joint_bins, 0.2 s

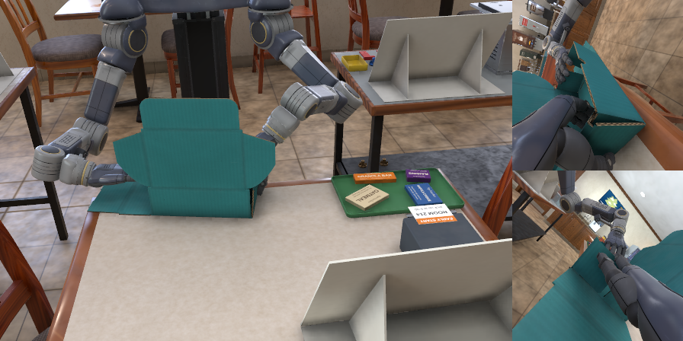R joints 42 39 -37 69 94 -94 -87, 508 -155 751, 14 54 -83, -1 84 55, 30, tips 56 104 74, 31 144 94, 4 153 102, -17 145 97, -40 122 85. L joints 38 58 -63 83 82 -73 -78, 551 88 782, 43 -12 -90, 19 98 -3, 47, tips 18 -19 124, 21 -83 125, 5 -79 126, -12 -90 122, -27 -81 109. Torso joints 410. Base. Camera 1589 30 1428, -86 7 -50, 10 99 -4

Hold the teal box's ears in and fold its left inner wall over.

128 128 128 127 128 128 128 76 128 128 128 127 128 129 128 128 128 128 128 128 128 127 129 131 120 126 134 116 142 119 79 128 127 128 128 129 128 127 129 127 128 129 128 128 129 128 128 128 128 128
